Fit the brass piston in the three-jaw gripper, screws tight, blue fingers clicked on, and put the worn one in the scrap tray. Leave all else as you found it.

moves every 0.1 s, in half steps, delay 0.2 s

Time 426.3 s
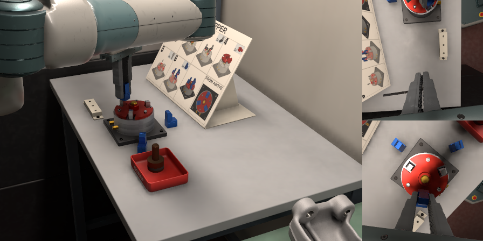C529 R458657578500600500442500419022e504575507 L445630625500600499412500452004e361550631

R499502496
R499506496
R500510497
R500508497
R500506497
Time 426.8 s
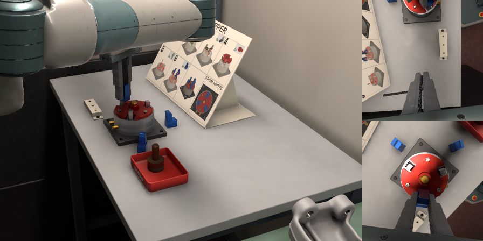C529 R458658578500600500442500419022e504576507 L445630625500600499412500452004e361550631

hold
hold
R500504497
R499500496
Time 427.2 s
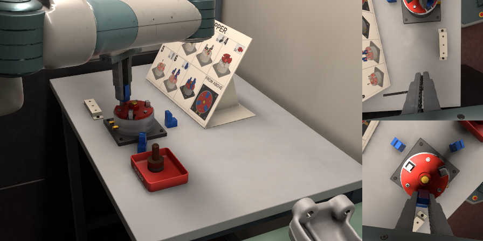C529 R458658578500600500442500419022e504576507 L445630625500600499412500452004e361550631

R499498496
R500496497
R500498497
R500502497
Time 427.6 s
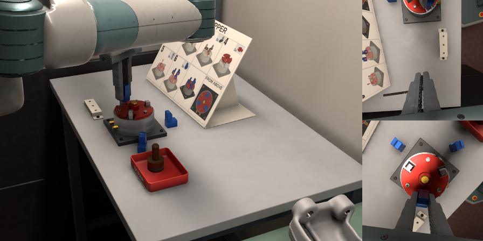C529 R458658578500600500442500419022e504576507 L445630625500600499412500452004e361550631

R499504496
R499504496
R499502498
hold
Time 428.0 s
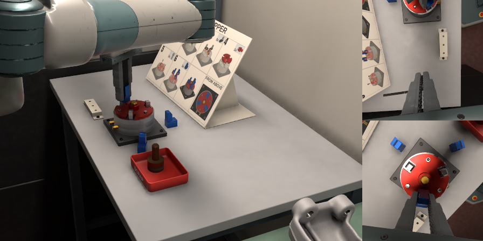C529 R458659578500600500442500419022e504577507 L445630625500600499412500452004e361550631

hold
hold
R499502496
R499508496
R499518496
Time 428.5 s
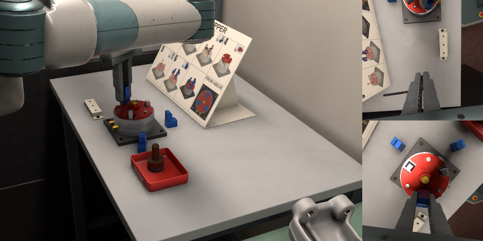C529 R458660578500600500442500419022e504577507 L445630625500600499412500452004e361550631

R500524497
R500524497
R500520497
R500520497
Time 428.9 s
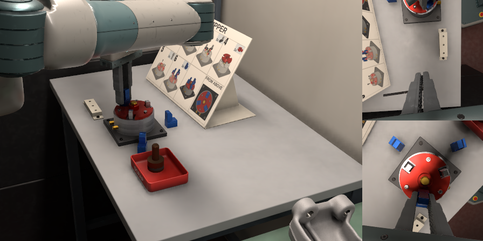C529 R458662578500600500441500419022e503579507 L445630625500600499412500452004e361550631

hold
hold
R500516497
R500512497
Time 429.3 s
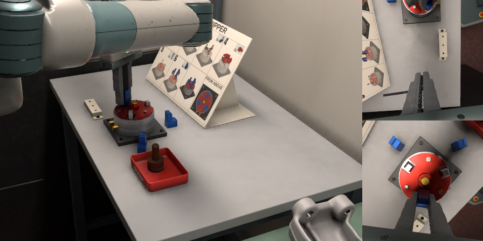C529 R458662578500600500441500419022e503579508 L445630625500600500412500452004e361550631

R500506497
R500500497
R500496497
R500494497
